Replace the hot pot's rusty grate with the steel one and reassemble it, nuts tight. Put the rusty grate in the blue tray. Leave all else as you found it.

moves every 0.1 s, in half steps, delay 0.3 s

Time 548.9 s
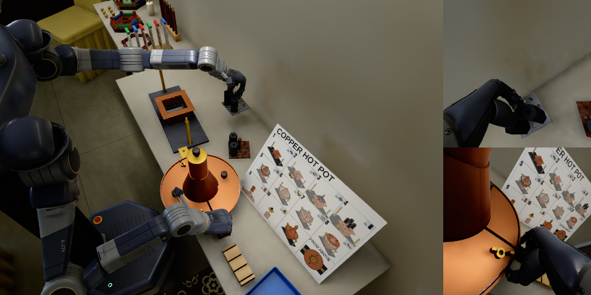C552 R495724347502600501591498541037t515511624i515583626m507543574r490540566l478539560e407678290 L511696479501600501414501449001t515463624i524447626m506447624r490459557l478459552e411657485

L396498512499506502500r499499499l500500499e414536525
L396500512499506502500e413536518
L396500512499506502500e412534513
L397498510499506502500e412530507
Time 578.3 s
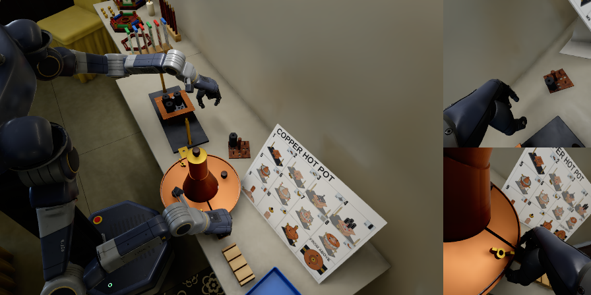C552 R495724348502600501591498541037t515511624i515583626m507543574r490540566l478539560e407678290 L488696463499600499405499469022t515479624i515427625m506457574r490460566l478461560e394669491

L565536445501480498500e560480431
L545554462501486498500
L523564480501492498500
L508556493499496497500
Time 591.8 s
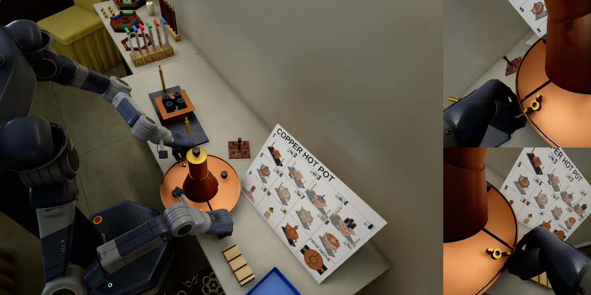C552 R496723347501600501591499541014t516526625i515566626m507543574r490540566l478539560e408677290 L463723419502600500409502459015t515476624i515435625m507456574r490459566l479461560e393685473

Rt501516495i502486495m500500497r500500497l501500498 Li500505499
Rt502523493i503480492l501501497 Lt501490497i502513497m500500497r500500498l500499498
Rt502521493i503482493m500500497r500500497 Lt502483495i503520494r500500497l501500497
R497490501m500500497r500500497l501500497 L497494501t502481494i504520493m500500497r500500497l501499497
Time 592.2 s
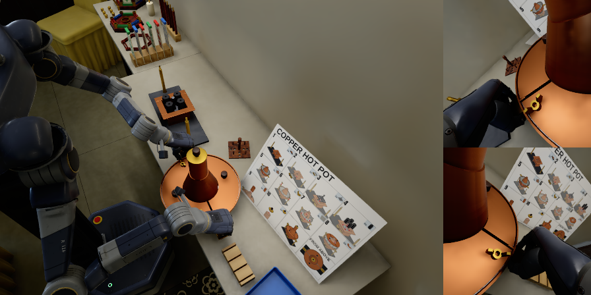C552 R496723347501600501591499541011t515527625i515563626m507543574r490540566l478539559e408677290 L463724419502600500409502460011t515472624i515436625m507456574r490459566l479461560e393685473

R497480501m500500497l500500498 L497482501m500500497r500500497l501499497
R497470501m500500497r500500497l500500498 L497472501500500500500m500500497r500500497
R497462501t502519494m500500497r500500497l500500498 L497464501i501518493m500500497r500500497l500500498e518486504
R495456502 L496458500t500482494m500500497r500500497l500500498e518484504
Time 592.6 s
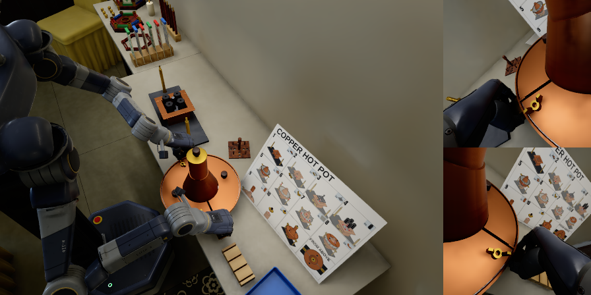C552 R496723347501600501591499541007t516530624i516560624m507544570r490540562l479539556e408677290 L463724420501600501409502459007t515470624i516441625m507456571r490459563l479461557e393685473

R495446502m500500497r499501498l500501498 L496446500e516486503
R495440502 L496440503m500500497r500499497l500499498e521484503
R497436501 L496436503e525482503
R497426501m500501498r500501499l500501499 L497428501i503517494m500500497l500499498e532476502
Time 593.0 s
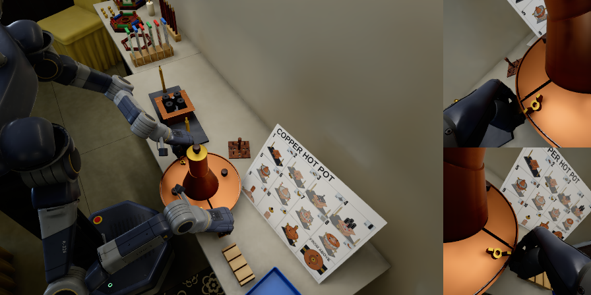C552 R496718347501600501591499541007t516530624i516560624m507544566r491540559l479539553e409676289 L463719419501600501409501459007t516471624i516441624m507456568r490460560l479460554e395683473

R497412501 L497414501m500499498r499499499e538470500
R496400500 L496402503e543464498
R495392502r500501499l500501499 L495392502e551456496
R493390510 L491390509e548454501
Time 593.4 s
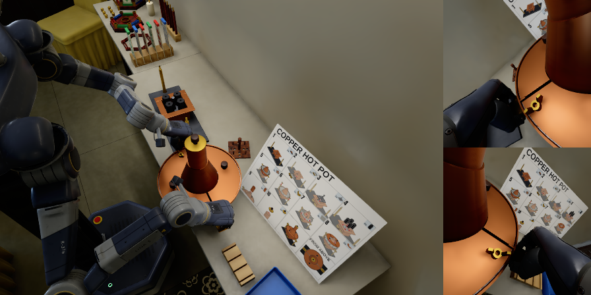C552 R496706347501600501591499541008t516530624i516560624m507544564r490541557l478541552e413672286 L463707420501600501409501459007t515471624i516441624m507456564r490459557l478459552e400680474

R489394523 L488396525r500499499e536456508
R481416549 L480420550e508472529
R472450577 L471452579e474492550
R465476596 L466478599e443512563
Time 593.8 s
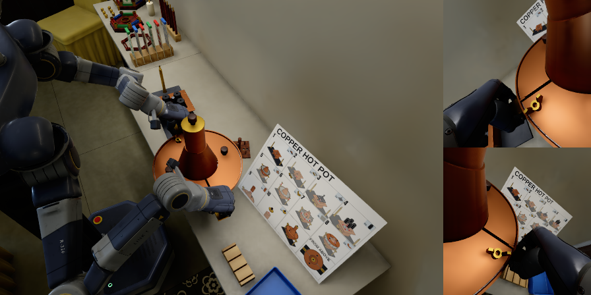C552 R496685347501600501591499541008t516530624i516560624m507545563r490542556l478542551e422662282 L463686420502600501409502459008t516471624i516441624m507455563r490458557l478459551e410671473

R464486603 L464490603e428518563
R465490601 L463492600e421518557
R465492596 L464492598e418518549
R463492595 L465490596e416518541
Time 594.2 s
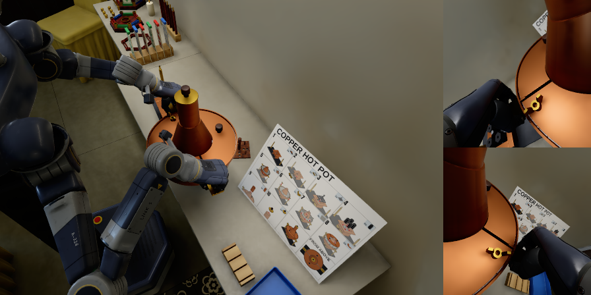C552 R491675363501600501591499541008t516530624i516560624m507545563r490542556l478542551e438654285 L458675436502600500409502459008t516471624i516441624m507455563r490457556l478459551e404669482

R465490596 L463490595e415516533
R464490598501500498500 L464490598e417514524
R464490598 L463492600e421512517
R464490598 L463490600e424508515
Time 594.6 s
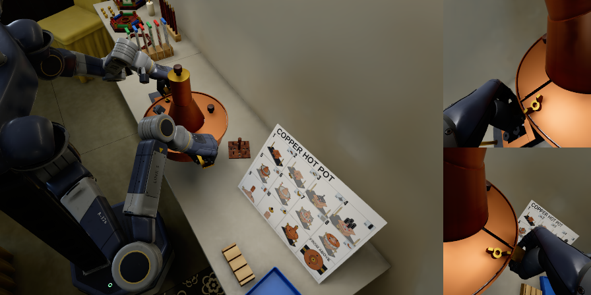C552 R484675385501600500591499541008t516530624i516560624m507545563r490542556l478542551e456651299 L451676458502600500409501459008t516471624i516441624m507455563r490457556l478459551e385674492

R464490598 L464490598e433504510
R463490595 L465490596e442504505
R463490595 L463490595e449500504
R465492596 L463490595e455496505
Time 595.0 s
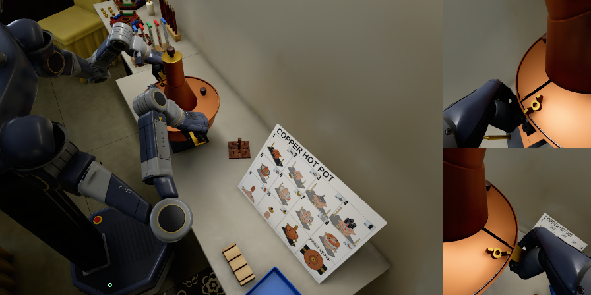C552 R477675407501600500591499541008t516530624i516560624m507545563r490542556l478542551e470647322 L444676480502600500409501460008t516471624i516441624m507455563r490457556l478459551e367677495

R466490594 L466490594e463492507
R466496590 L467496591e466492506
R467508586 L468506585502500501500e470494501
R474526567 L475524566e475506492
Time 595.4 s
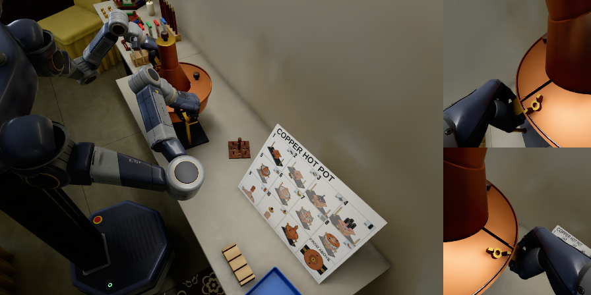C552 R469675429501600500591499541008t516530624i516560624m507545563r490542556l478542551e475644348 L437676502502600500409501459008t516471624i516441624m507455563r490457556l478459551e355678495

R484544539 L484542539e482522478
R492552512 L492550512e490528471
R497544496 L497542496e493524472
R499532493 L499530493e497520479
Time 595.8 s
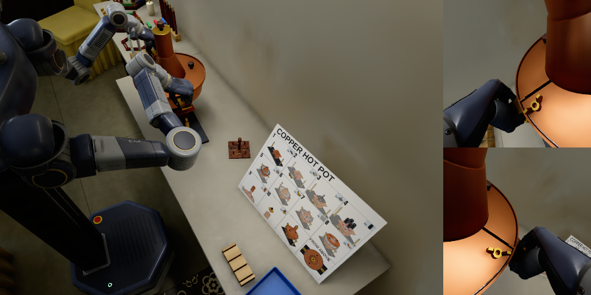C552 R463679449501600500591499541008t516530624i516560624m507545563r490542556l478542551e471644367 L430680522502600500409502459008t515471624i516441624m507455563r490457556l478459551e348678494

R498518495 L498516495e496510489
R497506496 L495506496e498504495
R497496496 L495496496
L498492495
